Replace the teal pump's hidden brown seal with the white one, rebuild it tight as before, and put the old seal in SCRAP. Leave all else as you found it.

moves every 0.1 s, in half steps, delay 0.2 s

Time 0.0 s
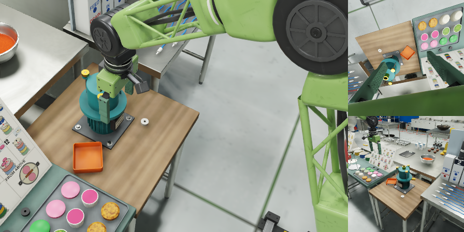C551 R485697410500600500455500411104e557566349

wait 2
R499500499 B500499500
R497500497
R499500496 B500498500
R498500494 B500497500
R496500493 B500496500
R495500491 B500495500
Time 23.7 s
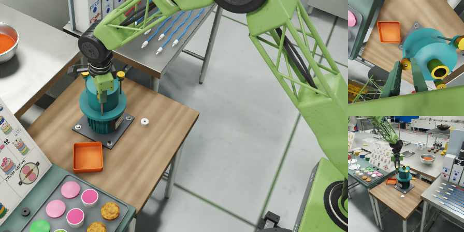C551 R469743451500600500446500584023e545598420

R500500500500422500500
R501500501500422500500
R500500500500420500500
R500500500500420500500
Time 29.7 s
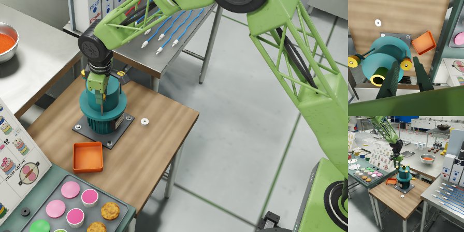C551 R469743451500600500471500404034e545598420

R500500500501578499500
R499500499500578500500
R500500500500580500500
R500500500500580500500
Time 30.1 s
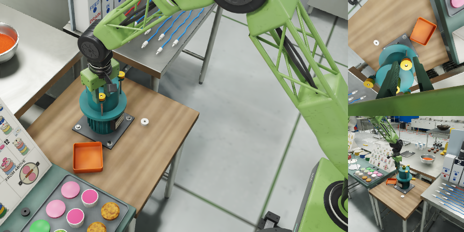C551 R469743451500600500421500438034e545598419

R500500500500580500500
R500500500500580500500
R500500500500580500500
R500500500500580500500
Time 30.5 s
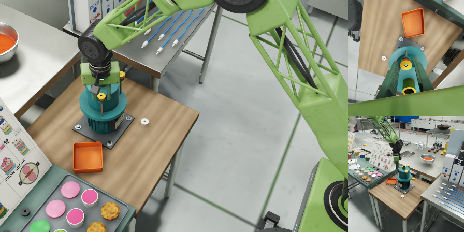C551 R469742451500600500400500495034e545598420

R500500500500580500500
R500500500501578499500
R500500500501578499500
R500500500500580500500
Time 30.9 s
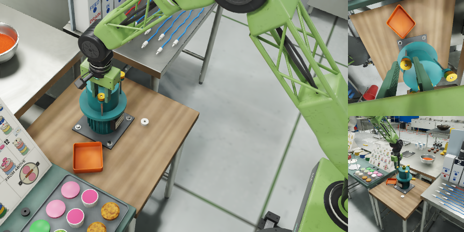C551 R469743451500600500415500553034e545598420

R500500500500580500500
R500500500500580500500
R500500500500580500500
R501500501500570500500
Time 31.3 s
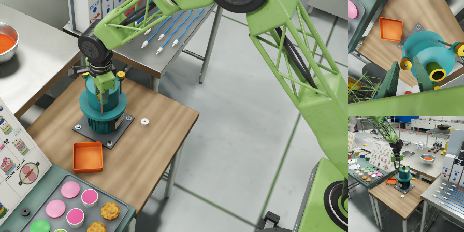C551 R469742451500600500461500592034e545598420

R500500500501538499500
hold
R500500500500502500500
R500500500500500500466
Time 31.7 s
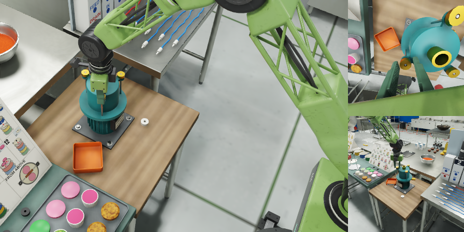C551 R469742451500600500500500600034e545598419

R500500500
hold
hold
hold
